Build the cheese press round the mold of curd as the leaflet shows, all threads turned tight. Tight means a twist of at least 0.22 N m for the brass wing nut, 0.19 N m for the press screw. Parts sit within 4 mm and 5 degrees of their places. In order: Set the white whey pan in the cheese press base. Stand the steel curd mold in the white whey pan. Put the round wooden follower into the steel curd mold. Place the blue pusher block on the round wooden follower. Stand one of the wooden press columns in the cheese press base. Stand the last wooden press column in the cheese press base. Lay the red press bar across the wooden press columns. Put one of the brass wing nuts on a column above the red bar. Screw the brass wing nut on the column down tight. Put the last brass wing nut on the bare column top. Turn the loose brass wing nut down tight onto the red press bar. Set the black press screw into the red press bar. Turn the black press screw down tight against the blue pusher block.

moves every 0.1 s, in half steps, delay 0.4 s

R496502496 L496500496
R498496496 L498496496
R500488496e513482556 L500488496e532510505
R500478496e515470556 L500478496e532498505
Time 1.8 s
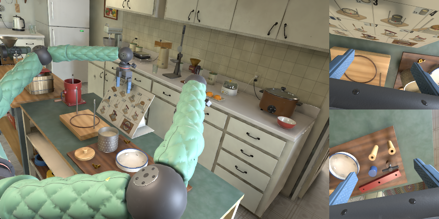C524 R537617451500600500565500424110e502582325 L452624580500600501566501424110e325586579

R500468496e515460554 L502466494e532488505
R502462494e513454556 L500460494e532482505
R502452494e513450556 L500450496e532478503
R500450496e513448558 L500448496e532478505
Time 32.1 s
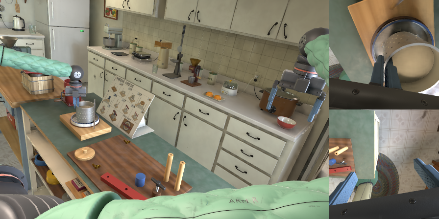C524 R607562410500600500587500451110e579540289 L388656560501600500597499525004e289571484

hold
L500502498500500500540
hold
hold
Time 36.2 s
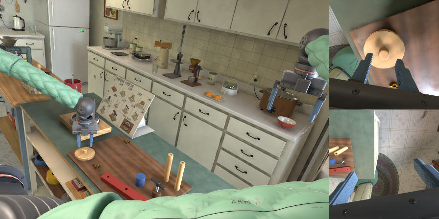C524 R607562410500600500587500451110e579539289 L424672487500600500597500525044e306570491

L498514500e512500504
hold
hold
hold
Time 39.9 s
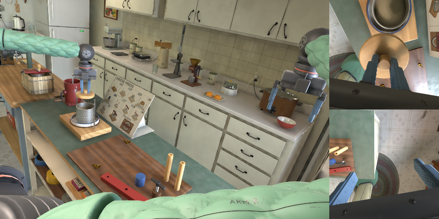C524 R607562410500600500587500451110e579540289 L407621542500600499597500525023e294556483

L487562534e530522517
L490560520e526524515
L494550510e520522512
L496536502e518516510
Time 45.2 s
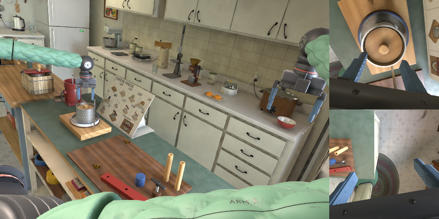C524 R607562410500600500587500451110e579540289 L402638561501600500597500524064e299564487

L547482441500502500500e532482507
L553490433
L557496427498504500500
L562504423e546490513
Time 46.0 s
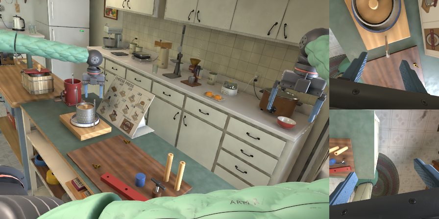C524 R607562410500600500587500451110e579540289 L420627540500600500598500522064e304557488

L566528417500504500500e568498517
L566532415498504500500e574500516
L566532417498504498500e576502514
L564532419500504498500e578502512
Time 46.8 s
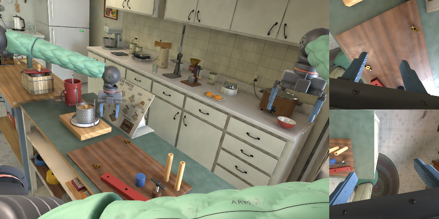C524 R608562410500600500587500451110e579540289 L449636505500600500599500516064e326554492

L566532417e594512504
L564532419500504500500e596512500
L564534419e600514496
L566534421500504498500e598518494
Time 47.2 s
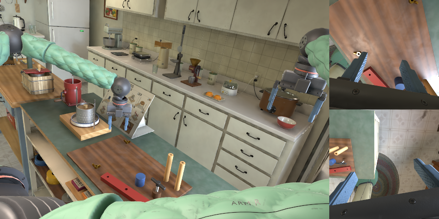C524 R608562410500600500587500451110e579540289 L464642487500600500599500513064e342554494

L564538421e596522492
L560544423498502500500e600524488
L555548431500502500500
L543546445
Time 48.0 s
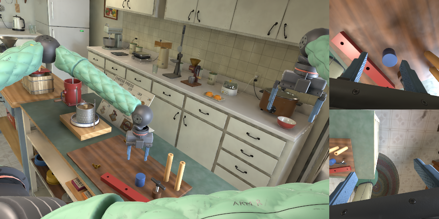C524 R608562410500600500587500451110e579539290 L493658453500600500600500509064e380559492

hold
hold
hold
hold
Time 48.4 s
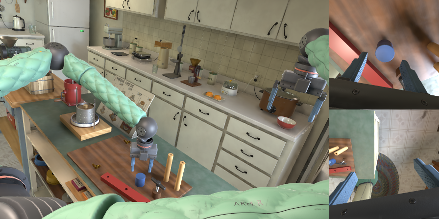C524 R607562410500600500587500451110e579539290 L497666447500600500600500508064e388565491

L498510500
L498520500e518510496
L498532500
L498538500
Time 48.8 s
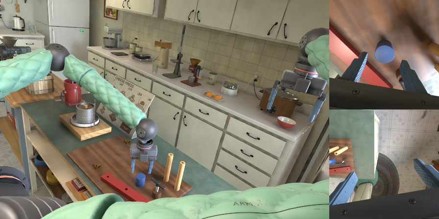C524 R607562410500600500587500451110e579539289 L497667447500600500600500508064e388565491

L498540498
L498534498
L498526500
L498518500
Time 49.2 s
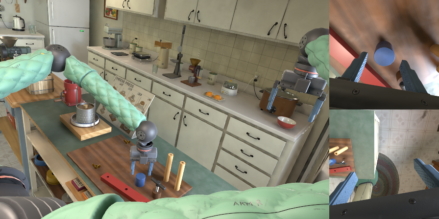C524 R607562410500600500587500451110e579539290 L498671447500600500600500508064e389567490

L498510498
hold
hold
hold
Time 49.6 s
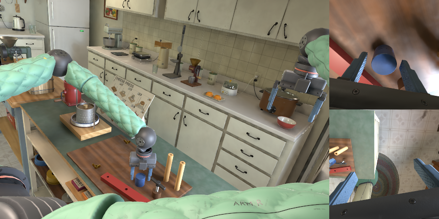C524 R607562410500600500587500451110e579539290 L498678447500600500600500508064e391571491

hold
L496502500500500500460
L496502500500500500460
L498500500500500500460
L498500498500500500460
L498500498500500500490
L496500498500500500490
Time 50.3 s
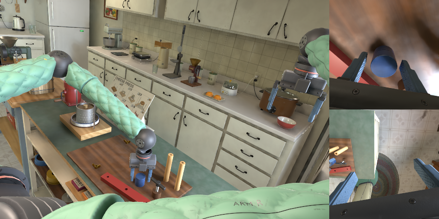C524 R607562410500600500587500451110e579539290 L498679447500600500600500508064e391572491

L496492500500500500490
L496478500e506486496
L494458506
L486444512
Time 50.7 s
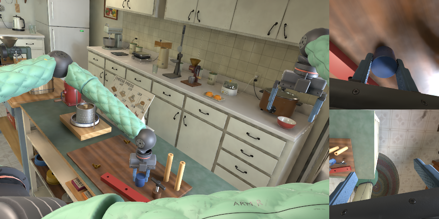C524 R607562410500600500587500451110e579539290 L498680447500600500600500508043e391572491

L474436525
L465436537e454466507
L455438549e446466507
L445440561e432470509
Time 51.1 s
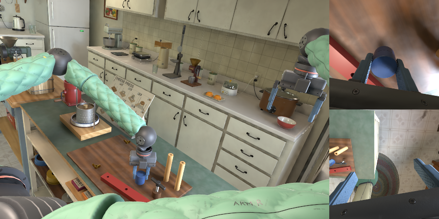C524 R607562410500600500587500451110e579539290 L497675448500600500600500508043e390569491

L439442569e424476510
L433444573e420480508
L432450575e420484506
L432454575e426484502
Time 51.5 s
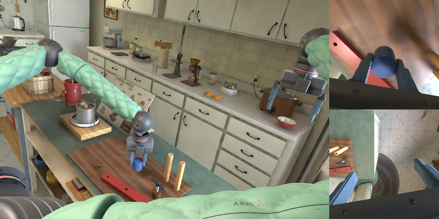C524 R607562410500600500587500451110e579539290 L491662455500600500600500508043e378561492

L432456579e426486500
L430458579e426494500
L430462579e430496497
L428462579e436496495
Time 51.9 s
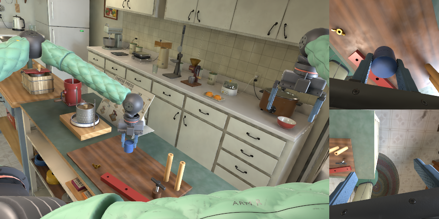C524 R607562410500600500587500451110e579539289 L478650471500600499600500508043e359556494

L428462581e438496493
L430464579e444498493
L428464581e448498491
L428462581
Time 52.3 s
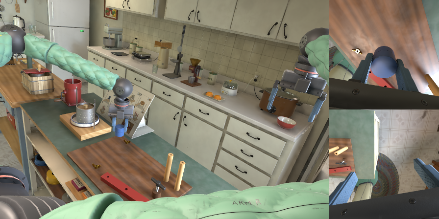C524 R607562410500600500587500451110e579539289 L464641488500600499600500508043e341554494

L428464579
L428466581e460502491
L428468581e466500491
L428470581e470502493
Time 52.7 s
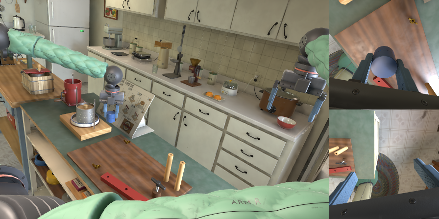C524 R607562410500600500587500451110e579539289 L449633506500600499600500508043e325553492

L426474584e474506495
L428480581e482506496
L432488575e484508496
L435494571e492510500
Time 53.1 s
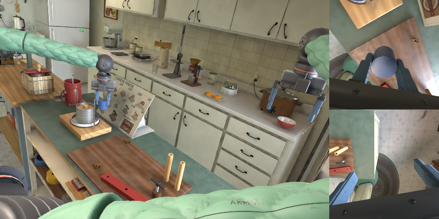C524 R607562410500600500587500451110e579540289 L434625523500600499600500508043e313553489

L441502563e496512502
L445508557e500514504
L451518551e502514504
L455528549e506516506
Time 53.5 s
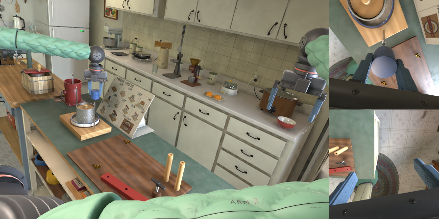C524 R607562410500600500587500451110e579540289 L420620541500600499600500508043e304554487

L461538543
L467550537
L475560527
L482562516
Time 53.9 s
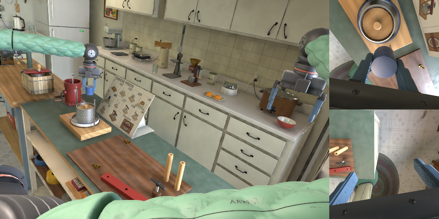C524 R607562410500600500587500451110e579540289 L408622553500600499600500508043e300557486

L490552506e518514510
L494538502
L496522498
hold
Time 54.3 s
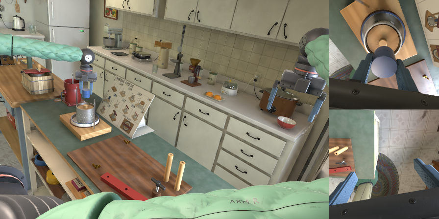C524 R607562410500600500587500451110e579540289 L402632562500600499600500508043e299562487

hold
hold
L498500500
hold
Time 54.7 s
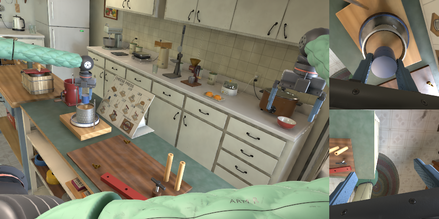C524 R607562410500600500587500451110e579540289 L401641563500600500600500508043e299565488

L498506498502502502500
L498510498
L498512498504500502500
L498512500
L498512498
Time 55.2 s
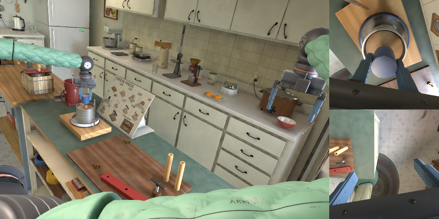C524 R607562410500600500587500451110e579540289 L401641563500600500600500508043e299565488

L498512498
L498512498
L498512500
L498512500
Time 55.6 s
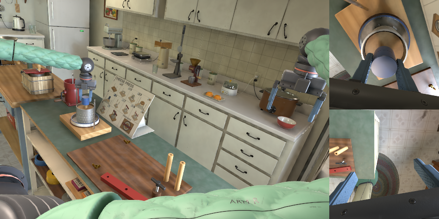C524 R607562410500600500587500451110e579540289 L401643563498600502600501508043e300566488

L498512498
L498512498
L496512498
L498512498
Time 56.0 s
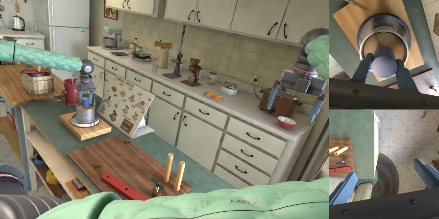C524 R607562410500600500587500451110e579540289 L401646563498600502600501508043e300567488

L498512498
hold
L498500498
hold
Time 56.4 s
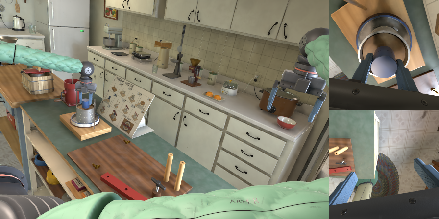C524 R607562410500600500587500451110e579540289 L401648563498600502600502508043e300568489

hold
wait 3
L496500500500500500515
hold
hold
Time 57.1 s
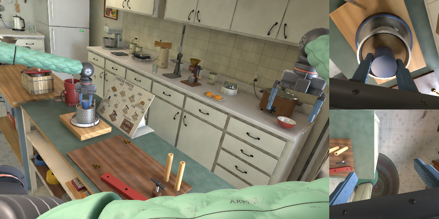C524 R607562410500600500587500451110e579540289 L401649563498600502600501508043e300569489

L498502498
hold
L498492498
L498476498
L500460498
L500450496
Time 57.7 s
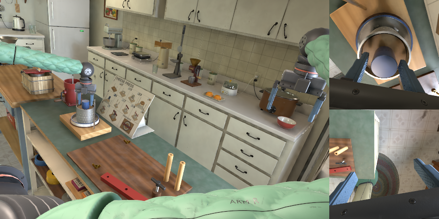C524 R607562410500600500587500451110e579540289 L401649563498600502600502508058e300569489

L508446490
L518448482e522476504
L531454469e532474507
L545460459e534476507
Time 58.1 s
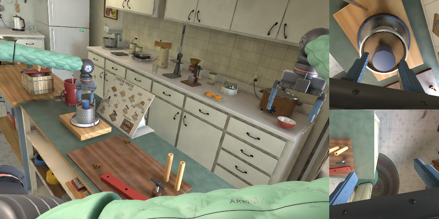C524 R607562410500600500587500451110e579540289 L401643563498600502600501507058e300567488

L557468451e542480511
L567474443e550480513
L573478437e552482513
L581482430e560482515
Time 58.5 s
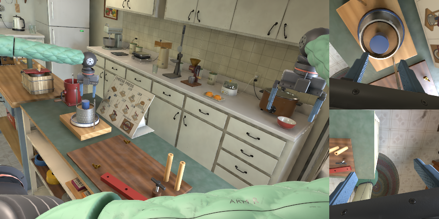C524 R607562410500600500587500451110e579540289 L406633558498600502600501507058e301562488

L583488430e564484515
L585492428e568486515
L583496428e572488515
L585498426e576490514
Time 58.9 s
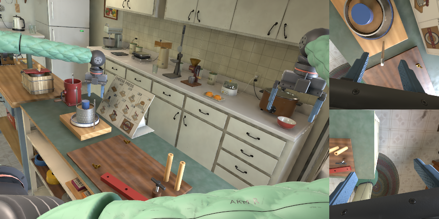C524 R607562410500600500587500451110e579540289 L421627546498600502600502508058e307558489

L585500426e580488512
L583500428498500498500e580488510
L585498428e586488508
L585500428e588492506
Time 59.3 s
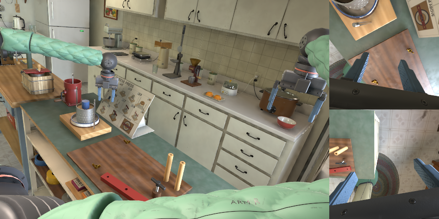C524 R607562410500600500587500451110e579540289 L440625530498600502600502508058e318554491

L585502426e590494504
L585502426e594498504
L585500426e596496500
L583500430500500498500e596496496
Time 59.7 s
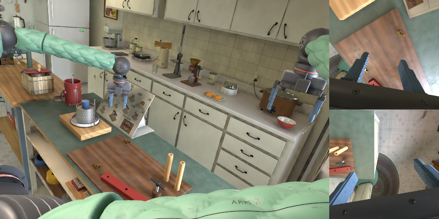C524 R607562410500600500587500451110e579539289 L458625515499600501600501508058e333551493

L583500428e598500494
L587500426e602498490
L585504428e602498486
L585506428e602504484
